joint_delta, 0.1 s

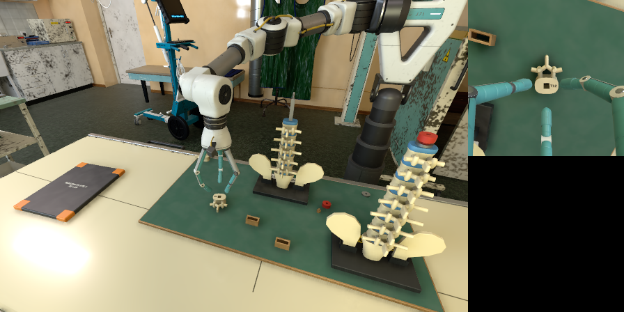R joints 82 48 -104 34 -76 72 -91, 641 -534 808, 0 0 -100, -25 -97 0, 45, tips 0 -29 199, 25 14 199, -24 15 200. Torso joints 371. Base. Camera 1148 -297 1253, -80 -30 -52, -34 94 -1

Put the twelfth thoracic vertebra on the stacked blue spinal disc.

R474482505465511486481499t500500500i499500500m500500500 B500500500
